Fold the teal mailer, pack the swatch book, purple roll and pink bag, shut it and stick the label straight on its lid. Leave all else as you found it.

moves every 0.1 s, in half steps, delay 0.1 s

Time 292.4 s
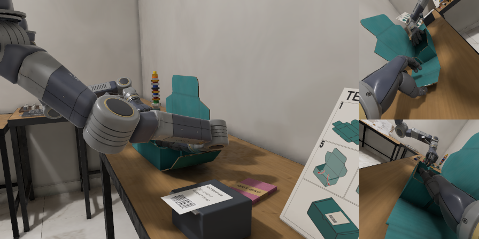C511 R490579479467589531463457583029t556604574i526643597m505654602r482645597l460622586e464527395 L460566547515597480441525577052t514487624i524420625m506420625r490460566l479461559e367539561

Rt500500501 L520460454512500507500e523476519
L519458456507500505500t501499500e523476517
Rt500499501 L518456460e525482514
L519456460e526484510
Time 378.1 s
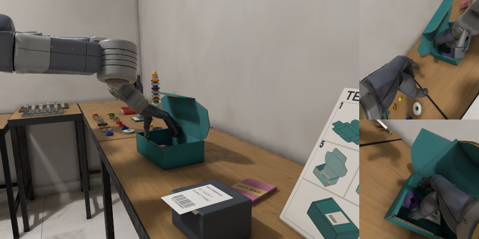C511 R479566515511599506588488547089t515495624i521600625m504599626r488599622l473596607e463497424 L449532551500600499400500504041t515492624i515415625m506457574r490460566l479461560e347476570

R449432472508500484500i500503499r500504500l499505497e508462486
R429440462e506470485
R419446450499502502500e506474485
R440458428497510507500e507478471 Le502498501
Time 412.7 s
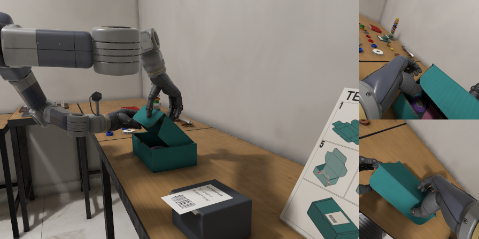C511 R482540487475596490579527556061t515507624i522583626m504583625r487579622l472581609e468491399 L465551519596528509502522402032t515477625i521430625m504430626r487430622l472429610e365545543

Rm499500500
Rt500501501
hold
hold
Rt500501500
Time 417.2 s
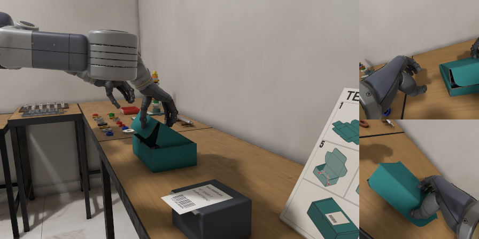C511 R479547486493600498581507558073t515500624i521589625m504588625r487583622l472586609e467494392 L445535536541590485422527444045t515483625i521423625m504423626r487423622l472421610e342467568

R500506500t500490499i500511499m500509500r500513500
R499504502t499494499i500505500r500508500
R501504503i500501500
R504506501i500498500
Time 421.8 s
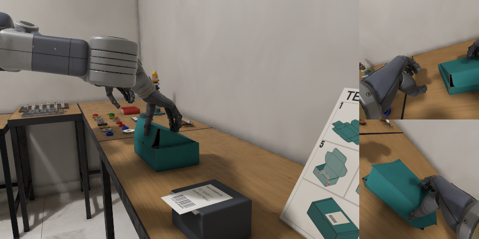C511 R482552488499600500581501559087t515493624i521595626m504594625r487591622l472593608e467497393 L445535535541590485422527444045t515483625i521423625m504423626r487423622l472421610e342467568

Ri500501500
Rm500501500
Rt500501500
hold
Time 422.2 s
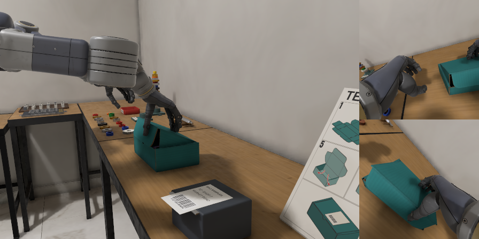C511 R482552488499600500581501559089t515491624i521596626m504595625r487591622l472593608e467497393 L445535535541590485422527444045t515483625i521423625m504423626r487423622l472421610e342467568

R502494501499500504500t500501500e502490501
R504488501497498507500e503484510
R504484501496498509500
R502484501495498513500
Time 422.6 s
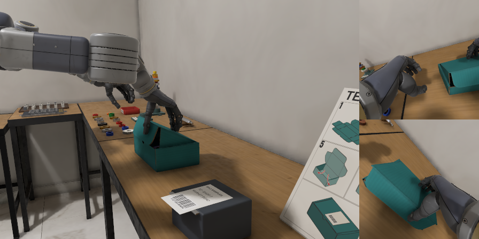C511 R482551488497600499581503559090t515490624i521597626m504595625r487591622l472593608e467495394 L445535535541590485422527444045t515483625i521423625m504423626r487423622l472421610e342467568

R502484501494500515500t500504501i500503499m500504500r500509500l500507497
R502484501495500513500t500505501
Rl500505498
Rt500504501i500501500
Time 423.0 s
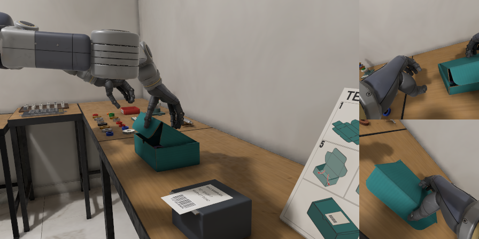C511 R483548489487599495579514560091t515492624i521598625m504598625r487596622l472597606e468493396 L445535536541590485422527444045t515483625i521423625m504423626r487423622l472421610e342467568

R499498497
hold
R499498497500500500500
R499500497497500501500
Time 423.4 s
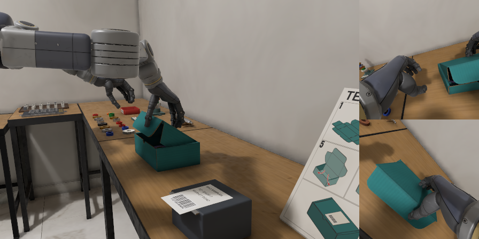C511 R483547489485599494579516560090t515495625i521600625m504599625r487600622l472599605e468493396 L445535535541590485422527444045t515483625i521423625m504423626r487423622l472421610e342467568

hold
R501498498
Rt500501500
hold
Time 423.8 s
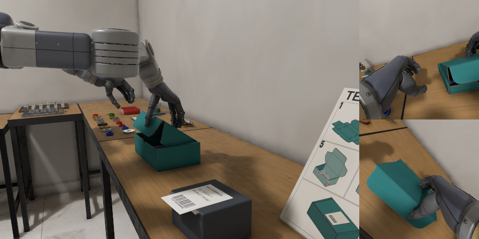C511 R483547489484598493579517559089t515495625i521600625m504599625r487600622l472599605e468493397 L445535536541590485422527444045t515483625i521423625m504423626r487423622l472421610e342467568

hold
hold
Rt499500500
R499500497
hold
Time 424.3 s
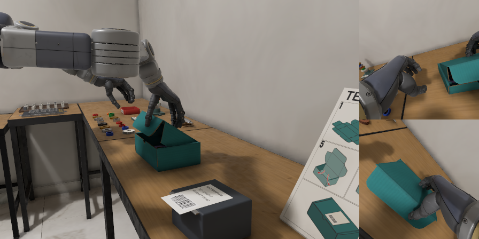C511 R483547489484599493579517559090t515495624i521600625m504599625r487600622l472599605e468493397 L445535536541590485422527444045t515483625i521423625m504423626r487423622l472421610e342467568

hold
R499506497504500491500
R499512497508500484500
R500514500508498484500t500501500
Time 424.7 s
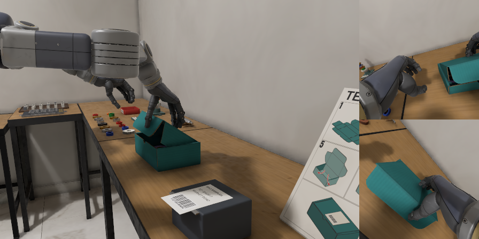C511 R483548489489599494579512560091t515493624i521600625m504599625r487600622l472599605e468493396 L445535536541590485422527444045t515483625i521423625m504423626r487423622l472421610e342467568

R506516502507498488500t500502501
R507516503506500489500
R507514503504500491500
R504508500
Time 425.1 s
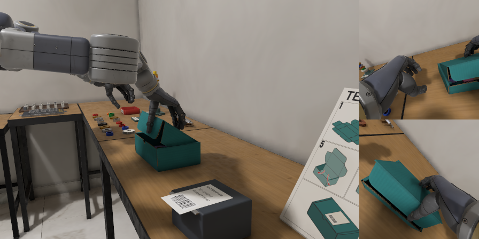C511 R485551490498600499580502560093t515492624i521600625m504599625r487600622l472599605e467496394 L445535536541590485422527444045t515483625i521423625m504423626r487423622l472421610e342467568

R501504498t501505501
hold
Rt500505501i500499501
hold
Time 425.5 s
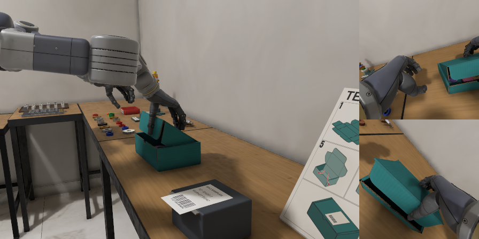C511 R485552490499600499579501561092t515493624i521601625m504599625r487600622l472599605e467496394 L445535535541590485422527444045t515483625i521423625m504423626r487423622l472421610e342467568

Ri500498501
Rt500503500i500499500r500497500l500497501
R501506498501500496500t500508501i500496501m500498500r500495500l500496502
R499512497505500493500
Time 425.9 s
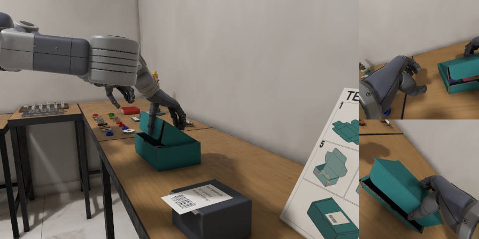C511 R485552490499600500579501561091t515494624i521601625m504599625r487599622l472598605e467496394 L445535535541590485422527444045t515483625i521423625m504423626r487423622l472421610e342467568

R497514497505500493500t500508502i500495501m500497500r500497500l500498501
R498514495t501506501r500498500e499504497
R497516497501500498500e499504502
R499518497i500495501e499506502
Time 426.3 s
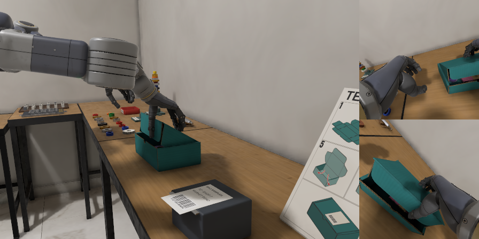C511 R485554490505600503579494561087t515497625i521600626m504598625r487594622l472595607e467498393 L445535535542590485422527444045t515483625i521423625m504423626r487423622l472421610e342467568

Ri500496501
hold
hold
R498516495
R496516494
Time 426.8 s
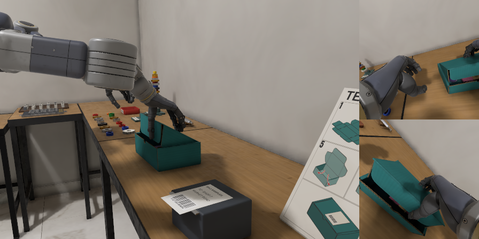C511 R485554490507600504579492561087t515497625i521599626m504598625r487594622l472595607e467498393 L445535535542590485422527444045t515483625i521423625m504423626r487423622l472421610e342467568

R496518494t500504501
R494518493i500496501
hold
Rt500505501i500495501m500496501
